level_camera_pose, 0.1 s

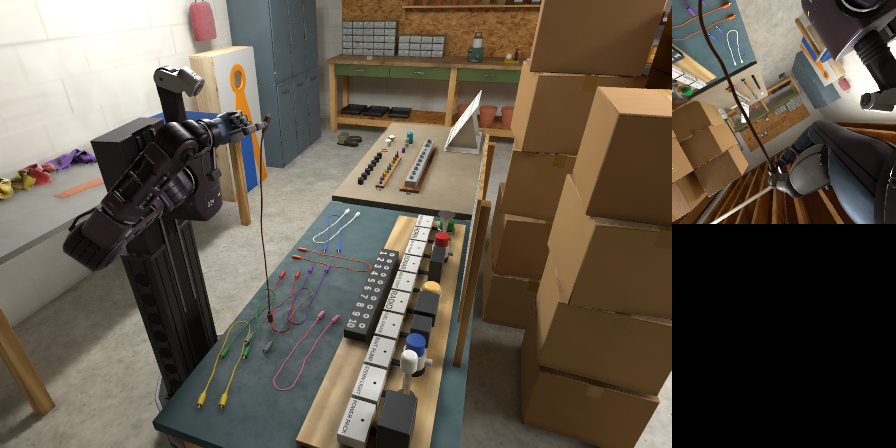R -172 260 896, 93 -15 35, -30 26 92, 2, tips 12 27 105, 13 47 106, 5 38 53, -8 35 47, -18 35 43. Base. Camera 838, -1 50 87, 100 2 0
R457565474593485535470526592002t500500500i500500500m500500500r500500500l500500500 B500500500

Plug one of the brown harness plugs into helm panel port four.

R463570474595487529475528593000t502518494i504481492m500499501
